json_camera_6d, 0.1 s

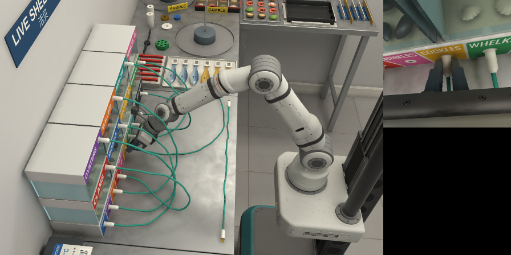R -233 76 1485, -66 58 48, 9 -57 81, 12. Base. Camera 1181, 1 -68 -73
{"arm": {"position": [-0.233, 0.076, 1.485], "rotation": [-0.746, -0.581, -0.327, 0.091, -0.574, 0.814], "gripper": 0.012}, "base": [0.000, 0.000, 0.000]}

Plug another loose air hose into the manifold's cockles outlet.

{"arm": {"position": [-0.235, 0.076, 1.485], "rotation": [-0.745, -0.581, -0.327, 0.091, -0.575, 0.813], "gripper": 0.024}, "base": [0.000, 0.000, 0.000]}
